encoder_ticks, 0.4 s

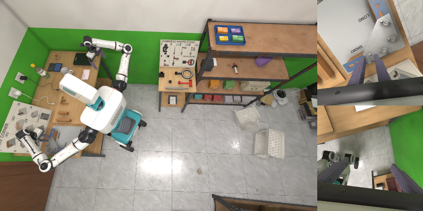R joints 147 71 -114 106 -64 114 -143, 349 -380 296, 0 0 -100, 0 -100 0, 128. L joints 80 66 -73 91 86 -98 -153, 473 416 92, 0 0 -100, -6 100 0, 27. Torso joints 284. Base. Camera -484 158 1425, 14 -32 -94, -91 -42 1
3721,2852,750,3250,1322,3345,418,128,2964,2800,1213,3078,3029,935,307,27,284,0,0,2048

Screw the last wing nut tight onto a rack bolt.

3719,2855,749,3254,1320,3343,418,128,2960,2799,1225,3079,3027,927,932,27,286,0,0,2048
